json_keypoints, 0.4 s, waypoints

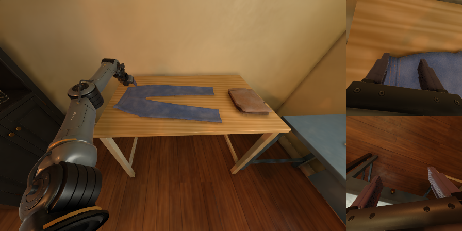R 510 -265 994, 0 0 -100, 0 100 0, 94. L 363 973 849, 37 52 -77, 82 -57 0, 60. Base. Head 58 45. Camera 203 69 1334, 37 60 -71, 85 -53 0
{"right": {"points": [509.6, -265.2, 1114.3, 509.5, -322.2, 994.4, 509.6, -208.2, 994.3]}, "left": {"points": [318.2, 910.0, 941.4, 395.5, 950.0, 849.6, 329.9, 995.8, 849.2]}, "base": [0.0, 0.0, 0.000], "head": [1.013, 0.785]}

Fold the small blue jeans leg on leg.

{"right": {"points": [509.6, -265.4, 1114.4, 509.5, -322.4, 994.4, 509.5, -208.4, 994.4]}, "left": {"points": [323.0, 921.0, 914.1, 400.2, 961.2, 822.4, 334.6, 1007.0, 822.1]}, "base": [0.0, 0.1, 0.000], "head": [1.011, 0.785]}
